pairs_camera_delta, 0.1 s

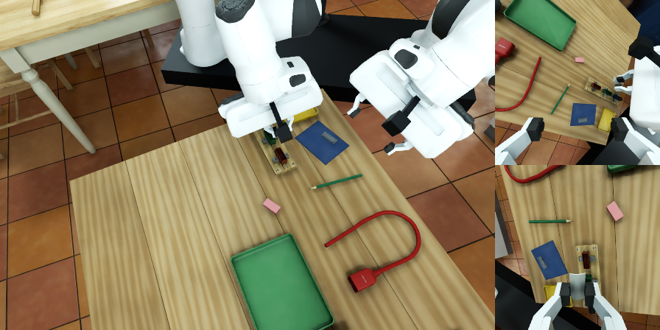R 73 -79 726, 33 63 70, -92 36 11, 16. L 230 -65 605, -53 55 65, -70 -72 3, 80. Camera 737, -6 -51 -86

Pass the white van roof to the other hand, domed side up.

R: position x=+4 y=+7 z=+19 rotation rx=+5.0 ry=-12.8 rz=+0.4 grip=-4 | L: position x=+22 y=+0 z=+1 rotation rx=-3.7 ry=+7.0 rz=-2.2
